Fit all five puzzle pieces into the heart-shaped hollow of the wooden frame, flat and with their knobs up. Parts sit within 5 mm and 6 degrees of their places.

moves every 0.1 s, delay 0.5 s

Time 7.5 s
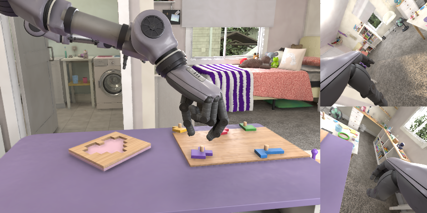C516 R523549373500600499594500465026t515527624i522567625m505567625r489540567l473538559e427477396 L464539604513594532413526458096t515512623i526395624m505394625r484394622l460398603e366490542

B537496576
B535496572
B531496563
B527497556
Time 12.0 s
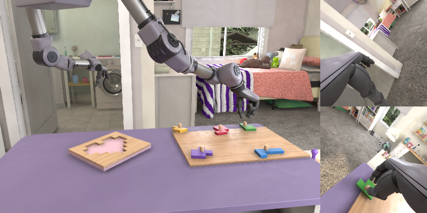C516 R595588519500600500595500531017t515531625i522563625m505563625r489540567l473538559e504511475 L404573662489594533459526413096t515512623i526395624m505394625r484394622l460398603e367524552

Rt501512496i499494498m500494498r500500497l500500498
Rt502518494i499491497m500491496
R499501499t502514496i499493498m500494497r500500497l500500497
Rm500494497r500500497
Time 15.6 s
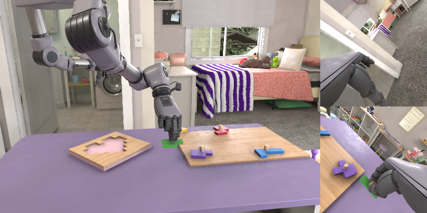C516 R509584450500600500534500406006t515537624i521558625m505557625r488543555l472540551e456499418 L404573662489594533459526413096t515512623i526395624m505394625r484394622l460398603e367524552

R495501496
hold
hold
hold
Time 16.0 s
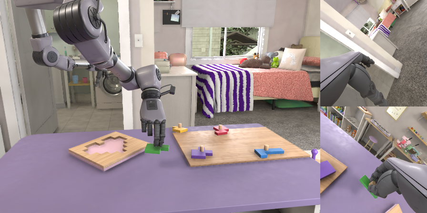C516 R499584441499600500515500401006t515537624i521558625m505557625r488543555l472540551e452493413 L404573662489594533459526413096t515512623i526395624m505394625r484394622l460398603e367524552

hold
B503504493
B508512481
B515520466
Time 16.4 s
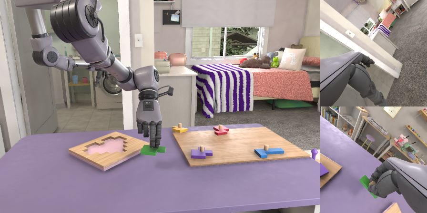C516 R497585439499600500511500401006t515537624i521558625m505557625r488543555l472540551e450492412 L404573662489594533459526413096t515512623i526395624m505394625r484394622l460398603e367524552

B522528453
B528535442
B532539435
R499500501 B535541429
B536542426
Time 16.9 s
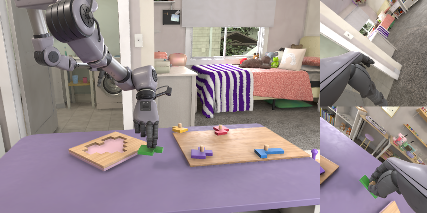C516 R493584439499600500508500400006t515537624i521558625m505557625r488543555l472540551e447492413 L409573665490594534456526414096t515512623i526395624m505394625r484394622l460398603e367524555

B535542427
Ri499492497m500495498l500501500 B533540432
B528535441
B523529450
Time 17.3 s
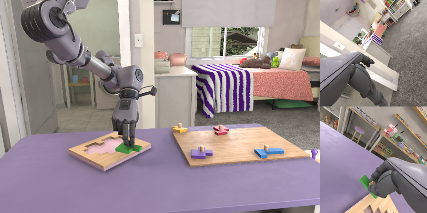C516 R475585443499600500490500400006t515537624i521558625m505557625r488543555l472540551e427492425 L432573681496594535441526423096t515512623i526395624m505394625r484394622l460398603e371524577

B518522462
B512515475
R501500499500501500500
hold
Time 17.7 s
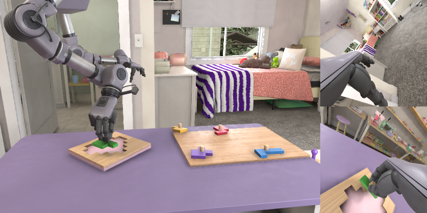C516 R454585452499600500469500405006t515537624i521558625m505557625r488543555l472540551e403492444 L463573693504594535427526437096t515512623i526395624m505394625r484394622l460398603e382524605

hold
hold
hold
hold
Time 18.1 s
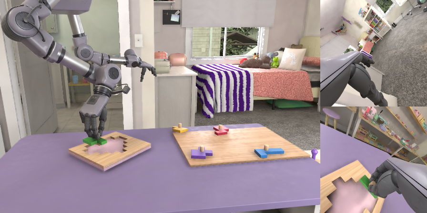C516 R446585458499600500460500409006t515537624i521558625m505557625r488543555l472541551e392492457 L479573697507594534421526445096t515512623i526395624m505394625r484394622l460398603e391524620

hold
R499505500498499500500
R499510501497499500500
R499513502498499500500
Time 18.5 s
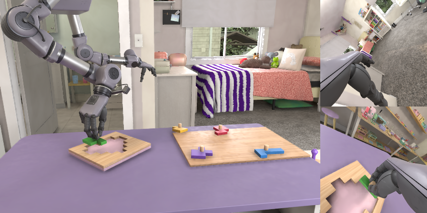C516 R446585457499600500459500409006t515537624i521558625m505557625r488543555l472541551e393492457 L478573696507594534421526445096t515512623i526395624m505394625r484394622l460398603e391524620

R500512500
R499510499
R500508500
R500507500
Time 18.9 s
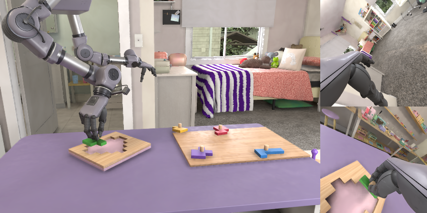C516 R446586457499600498460498408006t515537624i521558625m505557625r488543555l472541551e392493458 L478573696507594534421526445096t515512623i526395624m505394625r484394622l460398603e391524620

R500507500
R500507499
R500506499500501500500
R500505499
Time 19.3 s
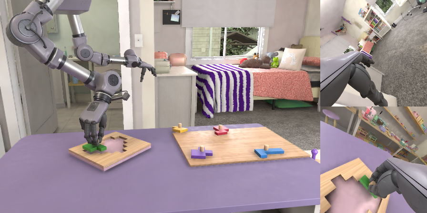C516 R446591457499600497461497408006t515537624i521558625m505557625r488543555l472541551e392497463 L478573696507594534421526445096t515512623i526395624m505394625r484394622l460398603e391524620

R500504500
R500503500
hold
hold
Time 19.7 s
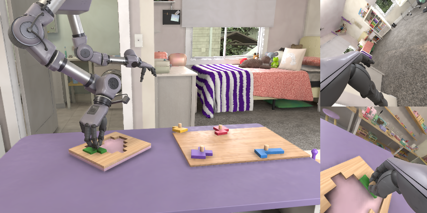C516 R446594457499600497460497408006t515537624i521558625m505557625r488543555l472541551e392499464 L478573696507594534421526445096t515512623i526395624m505394625r484394622l460398603e391524620

R499501500500501500500t501506499i500496499m500497499
R499500500t500500501i500500501m500499500
Rt500499500i500501500m500501500
hold
Rt500500499i500501499m500502500
Rt500499500i500501500
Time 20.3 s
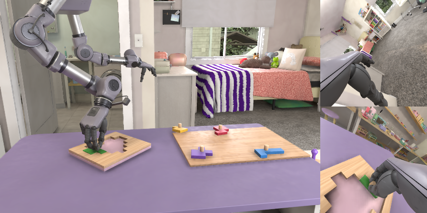C516 R446595457499600497460497408006t515537624i521557625m505557625r488543555l472541551e393500465 L478573696507594534421526445096t515512623i526395624m505394625r484394622l460398603e391524620

Rt500498500i500502500m500503500
R500498500i500502500
R500493500t500495500i501505500m500506500r500499503l500499502
R502486501500499500500t500494500i501506500m500506500r500498506l501498505
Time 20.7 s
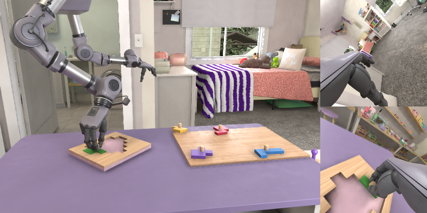C516 R445595457499600497459497409009t515534625i521559625m505558625r488543555l472541551e393500465 L478573696507594534421526445096t515512623i526395624m505394625r484394622l460398603e391524620

R504478502500498500500r500497507l501497506
R512478509500496500500t500497500r500499506l500498505
R524486519499492501500i500501500r500500505l500499504
R535495529499488501500
R542498534498486500500r500500502
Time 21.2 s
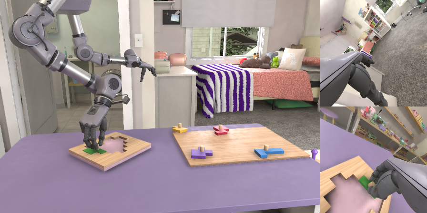C516 R445593457499600497459497409017t515531624i522563625m505564625r488542557l472540552e393499464 L478573696507594534421526445096t515512623i526395624m505394625r484394622l460398603e391524620

R544500534498485500500
R544501535498485501500
R545500536498485500500
R544500536498485500500
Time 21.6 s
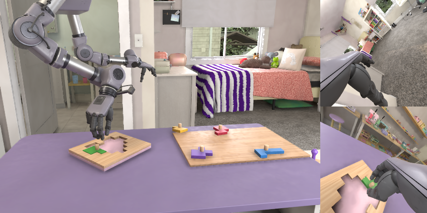C516 R451586460498600497465496406025t515527624i522567625m505567625r489540564l473537558e393499464 L478573696507594534421526445096t515512623i526395624m505394625r484394622l460398603e391524620

R543500534499485500500
R543500534499486500500
R544500535498485499500
R543500535498485499500
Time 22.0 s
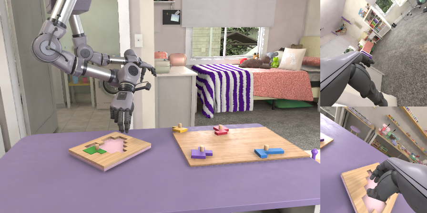C516 R469585475498600494486494401025t515527624i522567625m505567625r489540566l473537559e400512480 L478573696507594534421526445096t515512623i526395624m505394625r484394622l460398603e391524620

R544501535499485500500
R544501535499485500500
R542503533499486499500
R534505528499488499500
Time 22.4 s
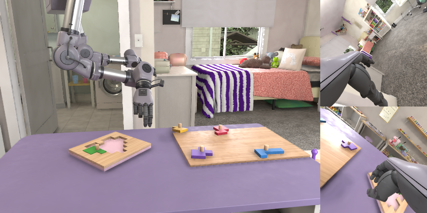C516 R488585491499600491509491401025t515527624i522567625m505567625r489540566l473537559e411521496 L478573696507594534421526445096t515512623i526395624m505394625r484394622l460398603e391524620

R527507522499491499500
R519507515500493499500
R513505510500495499500
R507503506
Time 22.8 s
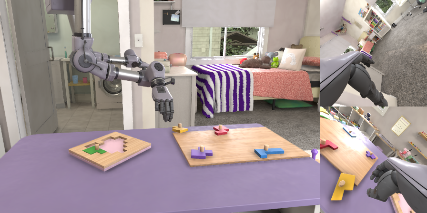C516 R510586508502599488533488406025t515527624i522567625m505567625r489540566l473537559e423525510 L479573696507594534421526445096t515512623i526395624m505394625r484394622l460398603e391524620

R504502503500499500500
hold
hold
hold
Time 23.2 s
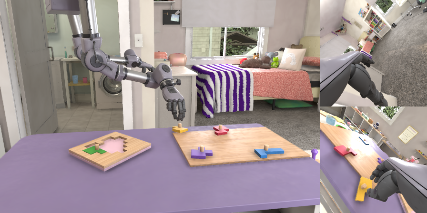C516 R521588516504599487545487412025t515527624i522567625m505567625r489540566l473537559e432525517 L479573696507594534421526445096t515512623i526395624m505394625r484394622l460398603e391524620

hold
R500506499t500503500i500497500m500497500
R500512498t500505500i500495500m500495500
R500513498m500495500
R500512498t500504500i500495500m500495500
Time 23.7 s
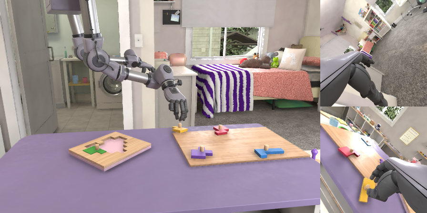C516 R522589518504599487546487412025t515527624i522567625m505567625r489540566l473537559e434525518 L478573696507594534421526445096t515512623i526395624m505394625r484394622l460398603e391524620

R501511498t500504500i500495500m500495500
R501508499t500504500m500496500
R501504500t501502499i500499499m500499499
R500502500t501510497i500496498m500496498r500500498l500500499
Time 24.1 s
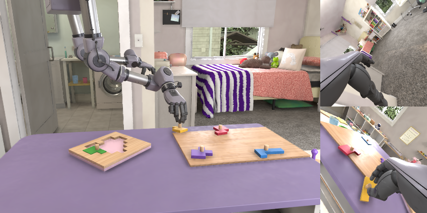C516 R522592517504599487546487412018t515530624i522564625m505564625r489540566l473537559e434525518 L478573696507594534421526445096t515512623i526395624m505394625r484394622l460398603e391524620

Rt502516494i499492497m500493497r500500497l500500497
Rt501513496i499493498m500495498
Ri499492498m500496498r500500497
Rr500500497l500500498
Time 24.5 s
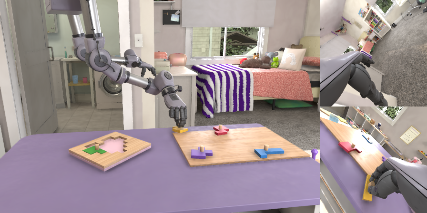C516 R522596517504599487546487412010t515534625i522559625m505558625r489540566l473537559e436525518 L478573696507594534421526445096t515512623i526395624m505394625r484394622l460398603e391524620

R500499500t502511497l500500498
R500495500t502510497i499493498m500497499r500500497l500500498
R499490500500499500500t502509497i500494498l500501498
R497485498500496500500t501508497m500498499r500501497l500501498
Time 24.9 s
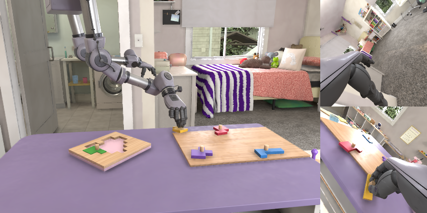C516 R522597516505599487546487412006t515536623i522559625m505556624r489540563l473537557e436525518 L478573696507594534421526445096t515512623i526395624m505394625r484394622l460398603e391524620

R495482496500493500500l500501498
R492483494501489500500t501507498r500501498l500501498
R490487493501485500500r500501499
R488491492500483500500r500501499l500501499
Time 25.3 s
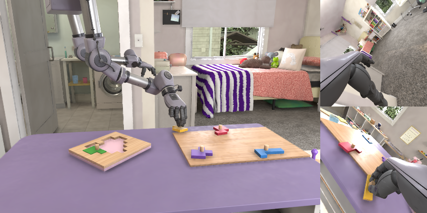C516 R522596516504599487546487412006t515536624i521559625m505556624r489540560l473537555e436525518 L478573696507594534421526445096t515512623i526395624m505394625r484394622l460398603e391524620

R488492492500482500500i500495498r500501499l500501499
R488494492501481501500r500501499
R488496491501481501500
R488496491501481500500
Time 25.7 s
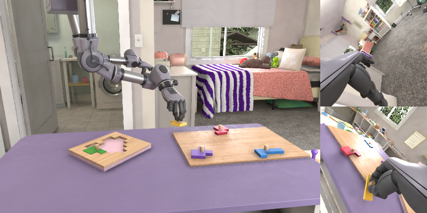C516 R520588515506599489558487419007t515536624i521559625m505556624r488541557l473539552e429525514 L479573696507594534421526445096t515512623i526395624m505394625r484394622l460398603e391524620

R487497491500482500500
R487498492500482500500
R488498492501482501500
R488499491501481501500
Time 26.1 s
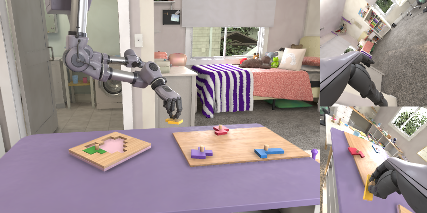C516 R515585511508599491578489438007t515536624i521559625m505556624r488543556l472540551e418524505 L478573696507594534421526445096t515512623i526395624m505394625r484394622l460398603e391524620

R488499491501481500500
R488500492500481500500
R488500491500482501500
R488500491501482501500
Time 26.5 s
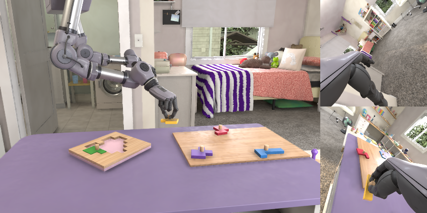C516 R509584508509599494592489462007t515536624i522559625m505556624r488543556l472540551e409520494 L478573696507594534421526445096t515512623i526395624m505394625r484394622l460398603e391524620

R488500491500481501500
R488500491500481501500
R488500492501482501500
R488500492500482501500
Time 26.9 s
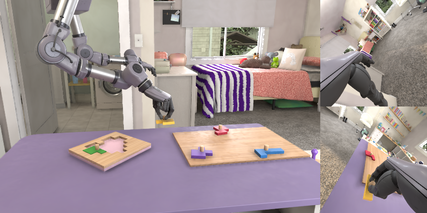C516 R504584504510599497599490489007t515536624i522559625m505556624r488543556l472540551e404514481 L478573696507594534421526445096t515512623i526395624m505394625r484394622l460398603e391524620

R488500492500482501500
R488500492500481501500
R488500491500481500500
R488500491500482500500
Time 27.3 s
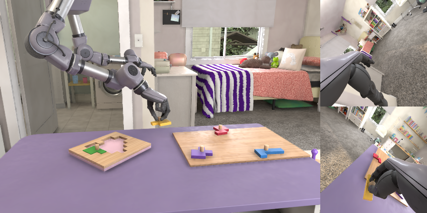C516 R499584501508600500598492517007t515536624i522559625m505556624r488543556l472540551e403507468 L478573696507594534421526445096t515512623i526395624m505394625r484394622l460398603e391524620

R488500492500482501500
R489499492500481501500
R489500491499481501500
R488500491499481501500
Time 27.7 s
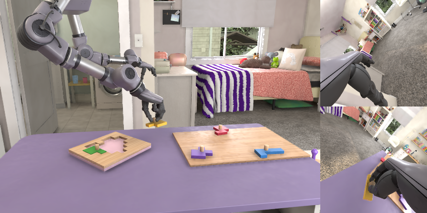C516 R493584497507600502590493544007t515536624i522559625m505556624r488543556l472540551e404499457 L478573696507594534421526445096t515512623i526395624m505394625r484394622l460398603e391524620

R487500492499481501500
R488500492500481501500
R488500492500481501500t501510497i499493498m500497498
R488499492499481501500t501511497m500496498
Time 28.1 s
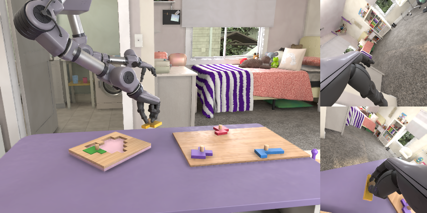C516 R489584494506600504577493564007t515536624i522559625m505556624r488543556l472540551e409490446 L478573696507594534421526445096t515512623i526395624m505394625r484394622l460398603e391524620

R487500492499481501500
R488500492499481501500i499492497m500495498
R488500492499481501500
R488500492500481501500
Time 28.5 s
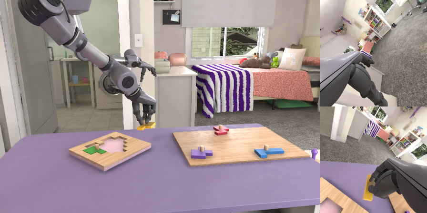C516 R483584490504600504553494585007t515536624i522559625m505556624r488543556l472540551e419480438 L478573696507594534421526445096t515512623i526395624m505394625r484394622l460398603e391524620

R488500492500481501500
R489500492499481501500
R488500492499481501500
R487501492499481501500t501507497i500495498m500498499
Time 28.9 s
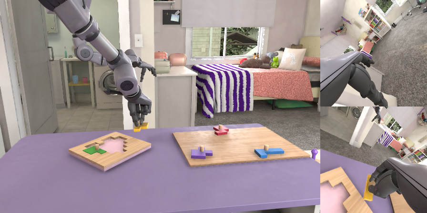C516 R478584486503600503528496596006t514536624i521559625m505556624r488543556l472540551e433471432 L478573696507594534421526445096t515512623i526395624m505394625r484394622l460398603e391524620

R488501492499481501500
R488501492499482500500t501507498
R488500492499482500500
R488501492499481500500
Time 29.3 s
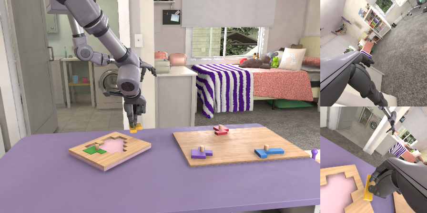C516 R473584483501600503500497600006t514536624i521558625m505556624r488543556l472540551e441467431 L478573696507594534421526445096t515512623i526395624m505394625r484394622l460398603e391524620

R489501492499481500500
R490501493499484500500
R491501494499487500500
R493500496500490500500
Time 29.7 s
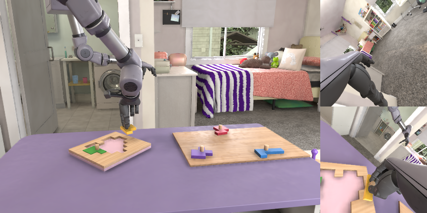C516 R467584480501600502472498596007t514535624i521559625m505556624r488543556l472540551e441468431 L478573696507594534421526445096t515512623i526395624m505394625r484394622l460398603e391524620

R495500498500493501500
R497500498499496501500
R499500499499498500500
R499500500500499500500
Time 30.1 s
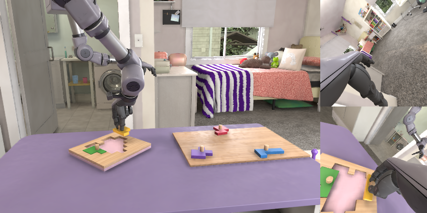C516 R463584476501600501450500587007t514535624i521559625m505556624r488543556l472540551e440469432 L478573696507594534421526445096t515512623i526395624m505394625r484394622l460398603e391524620

hold
hold
hold
R501505500499500501500
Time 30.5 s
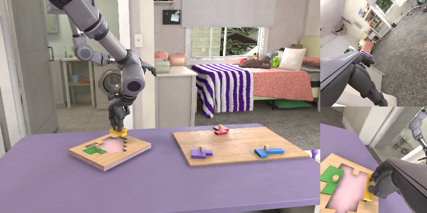C516 R461584475500600500440500580007t514535624i521559625m505556624r488543556l472540551e439470432 L478573696507594534421526445096t515512623i526395624m505394625r484394622l460398603e391524620

R501510501498501501500
R499513502499501501500
R499513500
R500510500
R500508500
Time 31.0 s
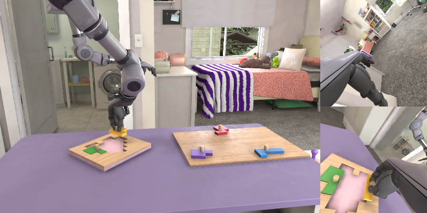C516 R460585475500600500440500580007t514535624i521559625m505556624r488543556l472540551e439471432 L478573696507594534421526445096t515512623i526395624m505394625r484394622l460398603e391524620

R500507500
R500507501
R501506501
R502506500500499500500
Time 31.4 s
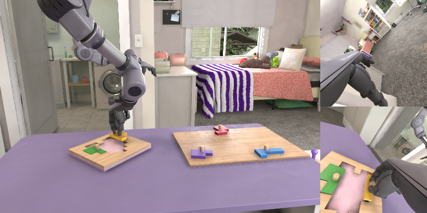C516 R460590475499600499441500580007t514535624i521559625m505556624r488543556l472540551e433479436 L478573696507594534421526445096t515512623i526395624m505394625r484394622l460398603e391524620

R501505500
R501505500
R500503500
Rt502508498
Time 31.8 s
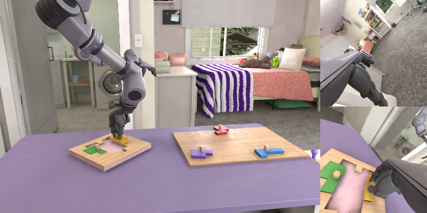C516 R460593475499600499441500580007t514535624i521559625m505556624r488543556l472540551e430483438 L478573696507594534421526445096t515512623i526395624m505394625r484394622l460398603e391524620

Rt502510497i500494499m500497499
Rt502511496m500496498
Rt502509497i500495499m500497499
R500500500t500503499i500498499m500499500
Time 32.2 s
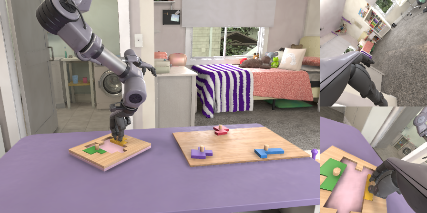C516 R461595476499600499440500580007t514535624i521558625m505556624r488543556l472540551e429486440 L478573696507594534421526445096t515512623i526395624m505394625r484394622l460398603e391524620

R500500501500501500500t500499500i500500499m500501500
Ri500501499
Rt500499500m500501500
Rt500499500i500501500m500502500
Ri500501500
R500499500t500498500i500502500m500502500
R500495499t500494500i500505500m500506500r500499502l500499501
R500490499500499500500t500493500i501506500m500508501r500499505l500499504
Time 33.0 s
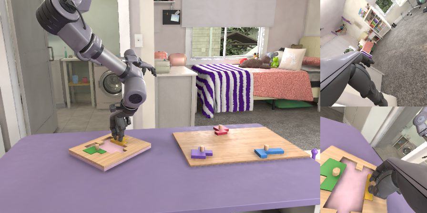C516 R461595476498600499440500580009t514534624i522560625m505556624r488543556l472540551e429487440 L478573696507594534421526445096t515512623i526395624m505394625r484394622l460398603e391524620

R502482499500500500500r500497506l500499505
R506477502500502500500i500502500m500504501r500498506l500499505
R520481506500507500500i500501501r500499505l500499504
R534489511501513500500t501500501r500500504l500499504
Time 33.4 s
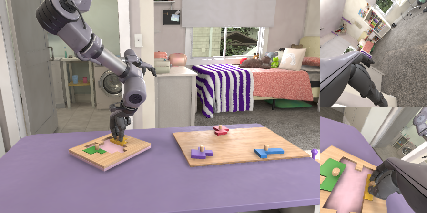C516 R461595476499600499441500580012t514533624i522562624m505559624r488543556l472540551e429486440 L478573696507594534421526445096t515512623i526395624m505394625r484394622l460398603e391524620

R543496514501516500500
R546499514500517500500
R548500515500518500500
R548500515500519499500
